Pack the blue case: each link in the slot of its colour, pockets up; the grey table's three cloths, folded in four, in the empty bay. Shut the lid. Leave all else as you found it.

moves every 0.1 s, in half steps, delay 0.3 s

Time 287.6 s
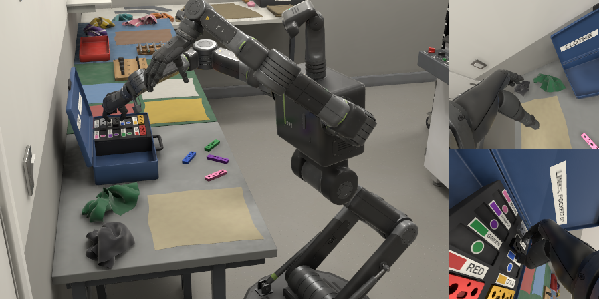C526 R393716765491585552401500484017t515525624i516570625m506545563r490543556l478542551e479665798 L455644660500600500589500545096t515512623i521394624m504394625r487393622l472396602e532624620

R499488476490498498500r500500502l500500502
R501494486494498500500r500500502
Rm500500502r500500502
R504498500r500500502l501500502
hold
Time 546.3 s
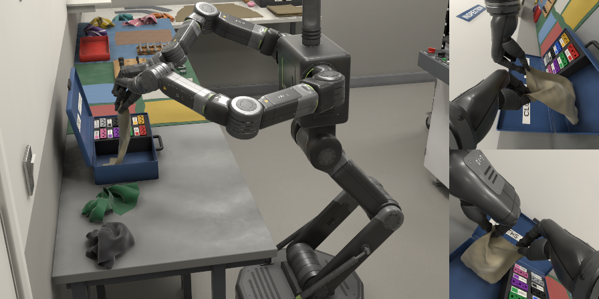C526 R412677718455588486414453481000t514539625i525548625m506549626r490543556l478542551e479632805 L414679698446584503538527412000t516458625i525448626m506450627r490457556l478458551e512661634

R544528510502500490500 L544530508502500490500
R544532508502500490500 L542532510502500490500
R542532508502500492500 L542532508500500492500
R540532508502500492500 L540532508500500492500
R540534508502500492500e500504506 L540534508500500492500
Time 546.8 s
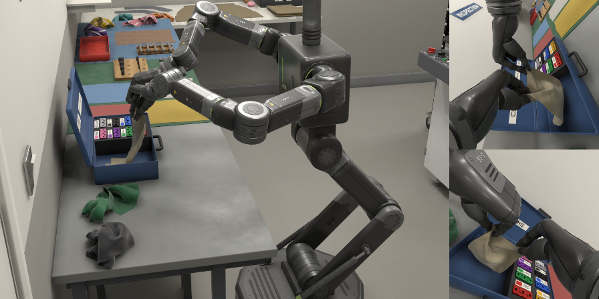C526 R424684721462592488410461480000t514539625i525548625m506549626r490543556l478542551e479632808 L425687700452588504540526412000t516458625i525448626m506450627r490457556l478458551e516663628

R540534508500500492500 L538534508502500492500
R538534508502500492500 L538536508502500492500
R538536508502500492500 L538536506500500492500e513508489
R536536508502498492500 L538538508500500490500e510510492
R534536508502498490500 L534534508502500490500e510510492
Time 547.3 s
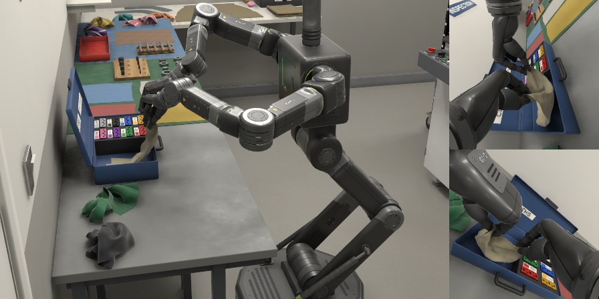C526 R434693722469594489408467479000t514539625i525548625m506549626r490543556l478542551e479634809 L435696702458591505542524412000t516458625i525448626m506450627r490457556l478458551e520667625

R528530507502500490500 L528530505502500492500
R520520505 L518518503500500494500
R512508503 L510508502
hold
hold
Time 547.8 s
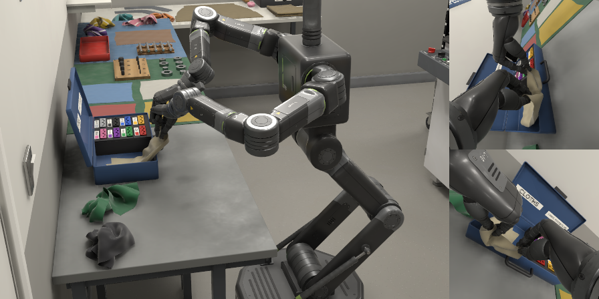C526 R442703724476597491406475478000t514539625i525548625m506549626r490543556l478542551e478637810 L444705704465594507544523413000t516458625i525448626m506450627r490457556l478458551e523669622

hold
hold
R494500500500500498500 L494498498
R486500497500500496500 L488500497500500498500
R478502497500500496500 L482502497500500496500
R472502497500500496500 L478502497500500496500
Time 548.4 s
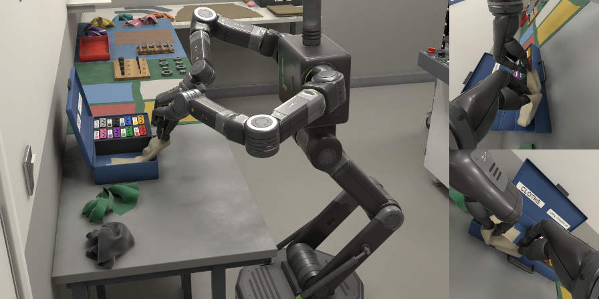C526 R443704724477597491406475478000t514539625i525548625m506549626r490543556l478542551e478638809 L445706704467594507544522413000t516458625i525448626m506450627r490457556l478458551e523670622

R472504497500498496500 L476502497500500496500
R472504497500498496500e498500492 L476504497502500496500
R472504495500500496500 L476504495502500496500
R472504495500500496500 L476506495500500496500
R478504497502500496500 L478504497
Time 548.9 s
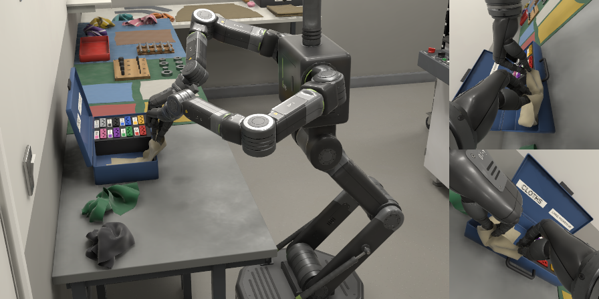C526 R437705723480598492405479478000t514539625i525548625m506549626r490543556l478542551e477639809 L440707703469595507544521413000t516458625i525448626m506450627r490457556l478458551e520670625

R482502499 L480504497500500498500
R492500500 L488502499
hold
R502498500
hold
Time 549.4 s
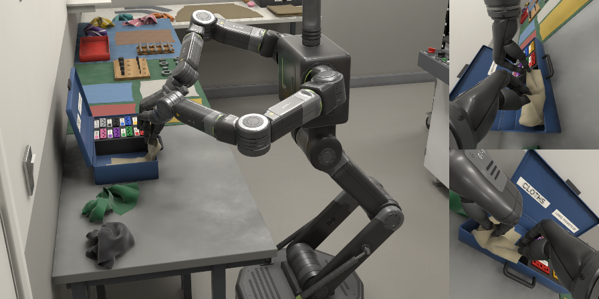C526 R431707722484598493404483478000t514540625i525548625m506549626r490543556l478542551e477640806 L434709702473596508545520413000t516458625i525448626m506450627r490457556l478458551e517672628

hold
hold
hold
hold
hold
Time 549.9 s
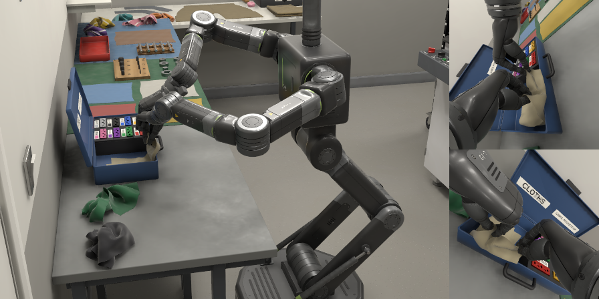C526 R430707722484598493404482478000t514540625i525548625m506549626r490543556l478542551e476640806 L433709702473596508545520413000t516458625i525448626m506450627r490457556l478458551e517672629

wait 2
R496494500500500502500 L494492498498500500500
R486488499498500504500 L486486497496498500500
R476484497498500506500 L476480497494498502500
R470484495498500510500 L472482497494498502500
R466488492497500512500 L466486494494500506500
R464494492497500512500e497504486 L464494492494500506500e483490521
